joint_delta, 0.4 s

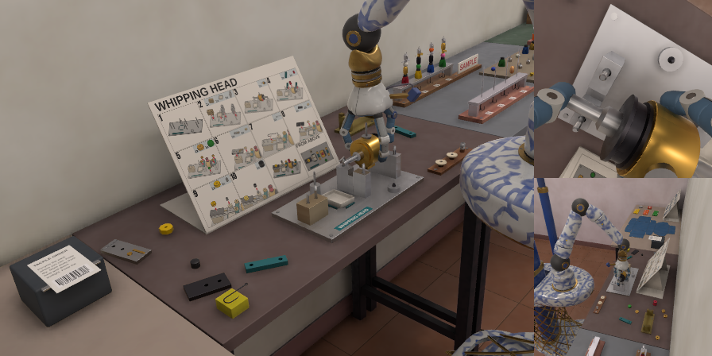R joints -61 26 -40 121 17 45 -78, 388 152 85, -5 -10 -99, 3 99 -10, 74, tips 0 -52 146, 35 24 147, -34 23 147. Torso joints 502. Base. Camera -257 1056 581, 66 -60 -45, -70 -71 -9

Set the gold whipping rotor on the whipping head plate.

R508506509507509486492485t501512499i467490488m532490488 B500500500
